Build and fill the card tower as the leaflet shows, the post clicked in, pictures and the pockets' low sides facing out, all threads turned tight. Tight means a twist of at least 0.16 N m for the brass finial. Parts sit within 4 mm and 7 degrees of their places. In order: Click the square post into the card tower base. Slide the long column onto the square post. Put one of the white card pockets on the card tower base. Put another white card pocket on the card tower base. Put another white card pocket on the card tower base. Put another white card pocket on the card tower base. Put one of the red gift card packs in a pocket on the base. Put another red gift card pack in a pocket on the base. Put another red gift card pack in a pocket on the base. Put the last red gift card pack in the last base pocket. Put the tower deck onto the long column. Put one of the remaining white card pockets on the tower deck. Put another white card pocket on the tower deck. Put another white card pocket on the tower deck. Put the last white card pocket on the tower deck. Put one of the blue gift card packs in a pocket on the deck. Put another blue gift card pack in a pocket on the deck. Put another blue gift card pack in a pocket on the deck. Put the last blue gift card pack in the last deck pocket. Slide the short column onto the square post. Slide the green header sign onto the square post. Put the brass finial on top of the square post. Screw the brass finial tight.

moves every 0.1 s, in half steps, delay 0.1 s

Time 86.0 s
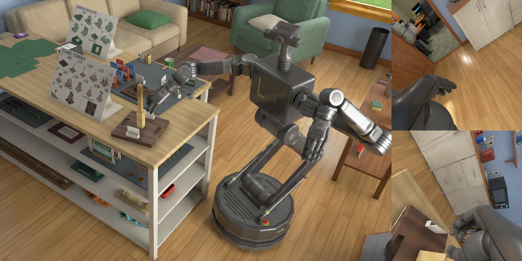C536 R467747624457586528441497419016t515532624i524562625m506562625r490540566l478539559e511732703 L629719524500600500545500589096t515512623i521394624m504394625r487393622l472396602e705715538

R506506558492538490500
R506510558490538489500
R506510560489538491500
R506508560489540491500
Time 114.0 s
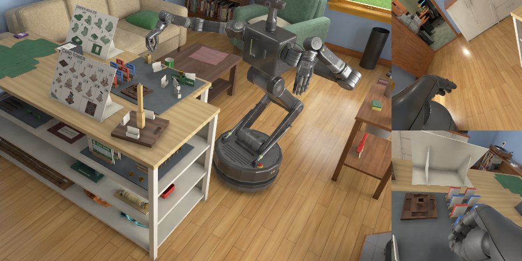C536 R455744780512595472408500462000t515543623i523551625m506551624r490542556l478542551e524727855 L651719648500600501534500594096t515512623i521394624m504394625r487393622l472396602e724715671

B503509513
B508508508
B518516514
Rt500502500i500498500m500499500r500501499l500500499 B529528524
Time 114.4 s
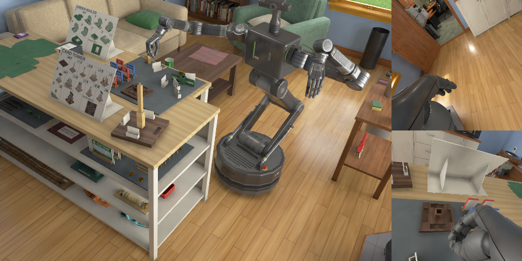C536 R457744764513595472410500456000t515543623i523552624m506551624r490543556l478542551e521727841 L661718644500600500529500596096t515512623i521394624m504394625r487393622l472396602e733715670

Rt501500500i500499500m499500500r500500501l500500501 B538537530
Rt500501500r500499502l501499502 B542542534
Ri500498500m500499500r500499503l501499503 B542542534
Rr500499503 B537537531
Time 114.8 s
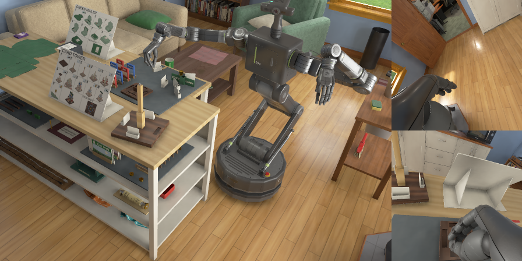C536 R457744729516595474414500449000t515542624i523552625m506551625r490543557l478541552e515727812 L670719626500600500521500598096t515512623i521394624m504394625r487393622l472396602e740715659

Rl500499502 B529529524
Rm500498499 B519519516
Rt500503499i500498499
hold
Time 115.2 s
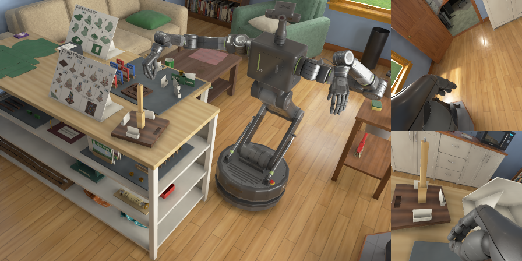C536 R460744697518595475418501443000t515542624i524551625m506551625r490542560l478540554e512727785 L680719610500600501514499599096t515512623i521394624m504394625r487393622l472396602e747715648

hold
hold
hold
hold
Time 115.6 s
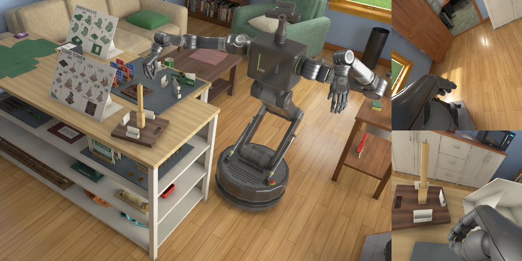C536 R460744698518595475418500443000t515542624i524551625m506551625r490542560l478540554e512727785 L680718611500600500514500599096t515512623i521394624m504394625r487393622l472396602e747715648

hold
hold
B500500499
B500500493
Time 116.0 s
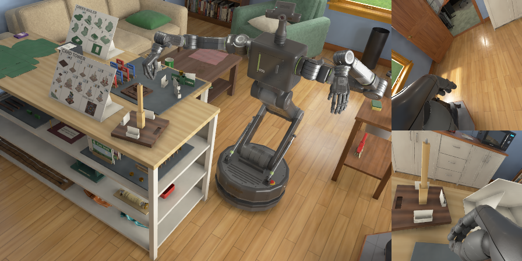C536 R460744698518595475418500443000t515542624i524551625m506551625r490542560l478540554e512727785 L680719611500600500514500599096t515512623i521394624m504394625r487393622l472396602e747715648

B500500483
B500500471
B501500459
B501501449
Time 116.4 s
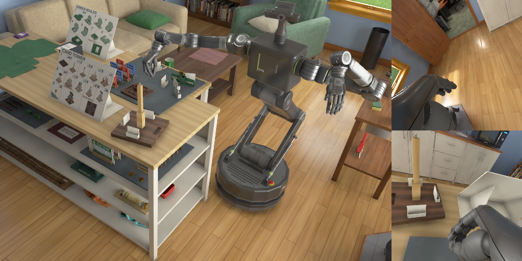C536 R458744708516595474415500448000t515542624i524551625m506551625r490542560l478540554e514727790 L673719609500600500519500598096t515512623i521394624m504394625r487393622l472396602e743715644

B501501439
B501501432
B501500425
B501501421
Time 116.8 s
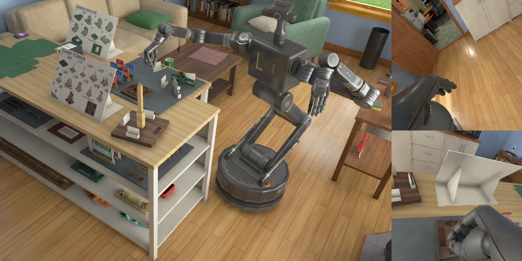C536 R457744740511595471407500464000t515542624i524551625m506551625r490542560l478540554e526727810 L650719604500600500537500593096t515512623i521394624m504394625r487393622l472396602e727715627

B502501419
B502501418
B502500419
B501500422
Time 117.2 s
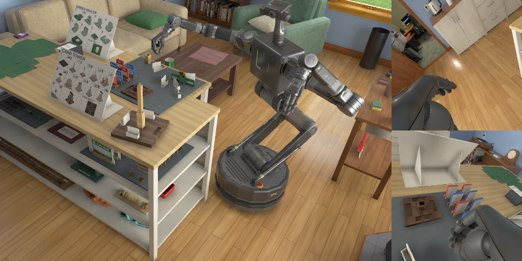C536 R464744781504595470401500487000t515542624i524551625m506551625r490542560l478540554e547727833 L620719604500600500557500582096t515512623i521394624m504394625r487393622l472396602e700715608

B501501427
B501501432
B501501441
B501500450
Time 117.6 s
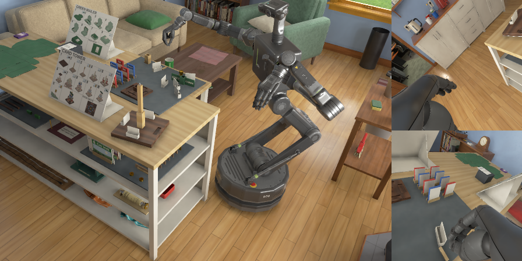C536 R478744816498595469400500508000t515542624i524551625m506551625r490542560l478540554e570727849 L594719610500600500573500568096t515512623i521394624m504394625r487393622l472396602e673715597

B501500461
B500500471
B500500483
hold
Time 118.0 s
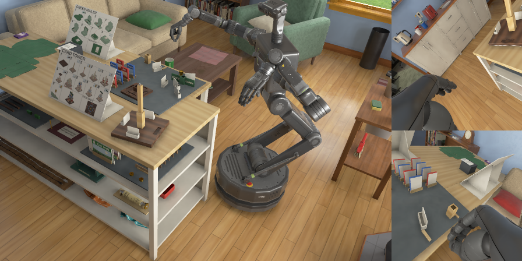C536 R488744832495595470402500518000t515542624i524551625m506551625r490542560l478540554e585727857 L581719615500600500580500560096t515512623i521394624m504394625r487393622l472396602e656715594

hold
hold
hold
hold
R493508492500506500500t500502500i499499500m500499500r500500501
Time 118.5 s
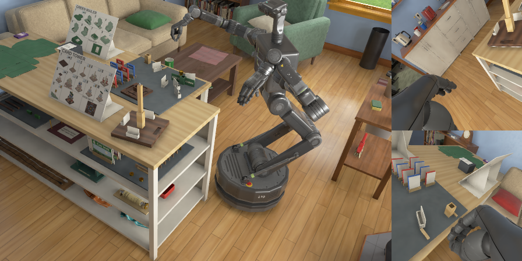C536 R488744833495595470402500518000t515542624i524551625m506551625r490542560l478540554e587727857 L581719615500600500580500560096t515512623i521394624m504394625r487393622l472396602e655715594

R482518483500514500500t500498500i500503500m500503500r500500502l501500502
R469528471500522500500t500492500i500508500m500509500r500498503l501499503
R459536464500530500500t500490500i501511500m500511500r500498504l501498503
R450542455500536500500i500508500l500499503
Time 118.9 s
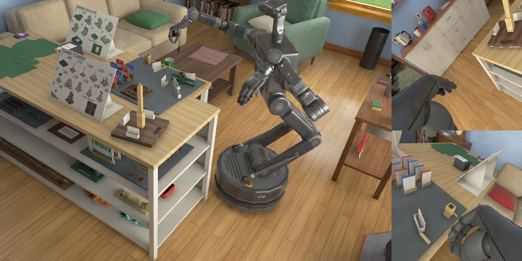C536 R484747829491595470404500529004t515537624i524556625m506557625r490540563l479539557e584729856 L581719615500600500580500560096t515512623i521394624m504394625r487393622l472396602e655715594

R446546451500540500500r500500502
R445550448500542500500
R446548449502542501500r500500501l500501501
R445550448502542501500r500500501
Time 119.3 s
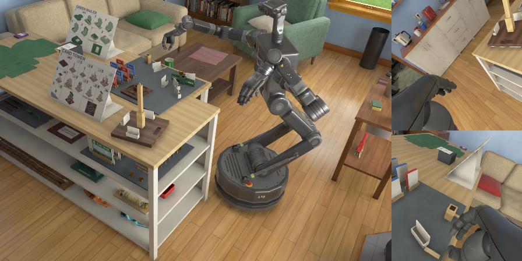C536 R473756820484595474416501554016t515532624i524562625m506563625r490540565l478538559e574734848 L581719615500600500580500560096t515512623i521394624m504394625r487393622l472396602e655715594

R446548451502540501500
R448546454500538500500
R455538459500534500500
R466530469500526500500
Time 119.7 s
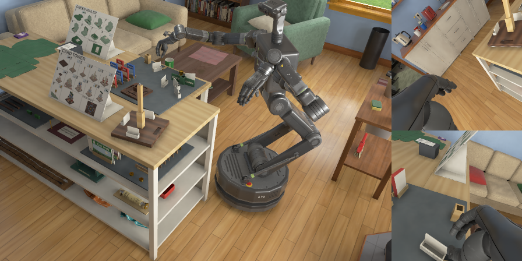C536 R463764811478595479431500572016t515531624i524562625m506563625r490540566l478539560e562739834 L581719615500600500580500560096t515512623i521394624m504394625r487393622l472396602e655715594

R475522478501518503500
R489514491502510501500
R497506497500504500500
hold
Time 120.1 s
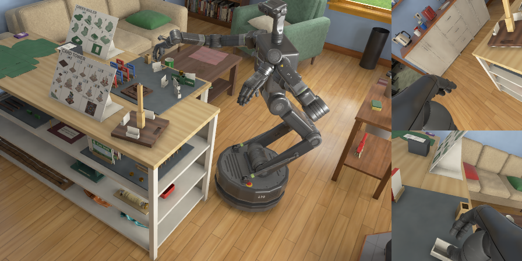C536 R458769806475595482441500581016t515531624i524562625m506563625r490540566l478539560e556741826 L581719615500600500580500560096t515512623i521394624m504394625r487393622l472396602e655715594

hold
hold
R500512500
R500522500
R500532500
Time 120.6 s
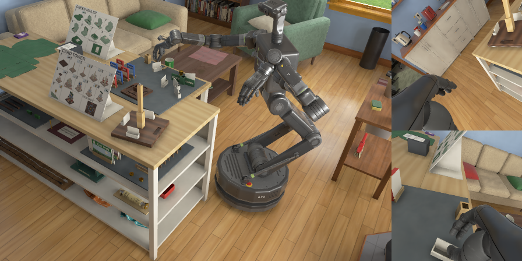C536 R458770806475595482442500581016t515531624i524562625m506563625r490540566l478539560e556741825 L581719615500600500580500560096t515512623i521394624m504394625r487393622l472396602e655715594

R502536501
R502534501
R499526502e504504502
R499516502e501498503
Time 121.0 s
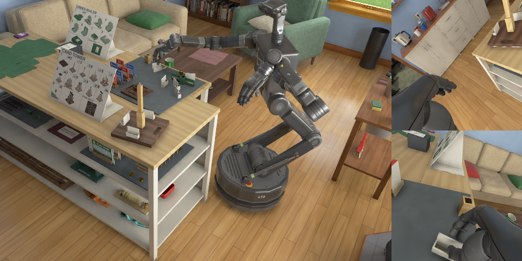C536 R458776806475595482442500581016t515531624i524562625m506563625r490540566l478539560e557744825 L581719615500600500580500560096t515512623i521394624m504394625r487393622l472396602e655715594

hold
hold
Rt500502500i500498500m500498500
Rt500504500i500496500m500495500
Rt500504500
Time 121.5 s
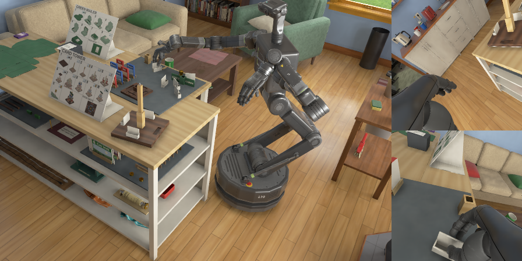C536 R458777806475595482442500581014t515532624i524561625m506562625r490540566l478539560e557744825 L581719615500600500580500560096t515512623i521394624m504394625r487393622l472396602e655715594

Rt500504500i500496500m500495500
Rt500504500i500496500m500495500
Rt500504500i500496500m500495500
Rt500504500i500495500m500495500
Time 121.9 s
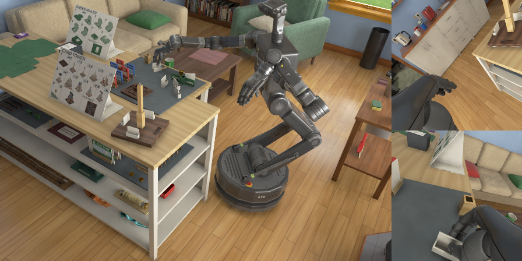C536 R458777806475595482442500581004t515537624i524556625m506556625r490540566l478539560e557744825 L581719615500600500580500560096t515512623i521394624m504394625r487393622l472396602e655715594

Rt500501500i500495500m500498500
Rt500503499i499499500m500499499
Rt500508497i499499499m499497498r500501498l501500498
Rt501513495i498497498m499495497r500500497
